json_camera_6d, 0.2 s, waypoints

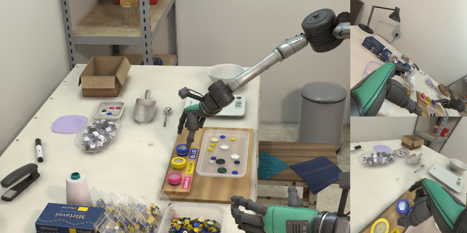R 28 63 1695, -31 89 34, -26 -42 87, 54, tips 15 0 125, 15 93 126, 7 44 71, -10 40 62, -21 40 56. L 174 157 1075, -22 -26 94, 97 -17 18, 96, tips 15 12 123, 21 -106 124, 4 -106 125, -13 -107 122, -28 -104 102. Camera 912, -4 -89 -46
{"right": {"position": [0.028, 0.063, 1.695], "rotation": [-0.915, -0.177, -0.364, -0.264, -0.421, 0.868], "gripper": 0.054, "thumb": [0.015, 0.000, 0.125], "index": [0.015, 0.093, 0.126], "middle": [0.007, 0.044, 0.071], "ring": [-0.010, 0.040, 0.062], "little": [-0.021, 0.040, 0.056]}, "left": {"position": [0.174, 0.157, 1.075], "rotation": [-0.116, -0.948, -0.295, 0.968, -0.175, 0.181], "gripper": 0.096, "thumb": [0.015, 0.012, 0.123], "index": [0.021, -0.106, 0.124], "middle": [0.004, -0.106, 0.125], "ring": [-0.013, -0.107, 0.122], "little": [-0.028, -0.104, 0.102]}}

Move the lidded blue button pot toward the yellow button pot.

{"right": {"position": [0.049, 0.027, 1.680], "rotation": [-0.915, -0.176, -0.364, -0.265, -0.419, 0.869], "gripper": 0.055, "thumb": [0.015, -0.001, 0.125], "index": [0.015, 0.094, 0.126], "middle": [0.007, 0.044, 0.073], "ring": [-0.010, 0.040, 0.063], "little": [-0.021, 0.040, 0.058]}, "left": {"position": [0.174, 0.157, 1.075], "rotation": [-0.116, -0.948, -0.295, 0.968, -0.174, 0.181], "gripper": 0.096, "thumb": [0.015, 0.012, 0.123], "index": [0.021, -0.106, 0.124], "middle": [0.004, -0.106, 0.125], "ring": [-0.013, -0.107, 0.122], "little": [-0.028, -0.104, 0.102]}}
